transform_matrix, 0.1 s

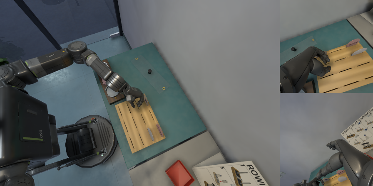R 462 -371 427, 41 90 -14, 91 -41 0, 96, tips 15 -12 123, 21 106 124, 4 106 125, -13 107 122, -28 104 102. L 527 -36 129, -21 -38 -90, -96 -9 26, 14, tips 15 -33 124, 23 -61 125, 7 -62 125, -10 -40 66, -21 -39 60. Base. Camera 472 -249 840, 13 36 -92, 93 -37 -1
right matrix: 0.059 0.911 0.407 0.462 0.121 -0.411 0.903 -0.371 0.991 -0.004 -0.135 0.427; gripper: 0.096; thumb: 0.015 -0.012 0.123; index: 0.021 0.106 0.124; middle: 0.004 0.106 0.125; ring: -0.013 0.107 0.122; little: -0.028 0.104 0.102
left matrix: 0.175 -0.961 -0.212 0.527 -0.922 -0.085 -0.377 -0.036 0.344 0.261 -0.902 0.129; gripper: 0.014; thumb: 0.015 -0.033 0.124; index: 0.023 -0.061 0.125; middle: 0.007 -0.062 0.125; ring: -0.010 -0.040 0.066; little: -0.021 -0.039 0.060
base: 0.000 0.000 0.000

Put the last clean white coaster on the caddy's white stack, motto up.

left matrix: 0.117 -0.983 -0.139 0.537 -0.912 -0.051 -0.408 -0.092 0.394 0.174 -0.903 0.130; thumb: 0.015 -0.032 0.124; middle: 0.007 -0.062 0.126
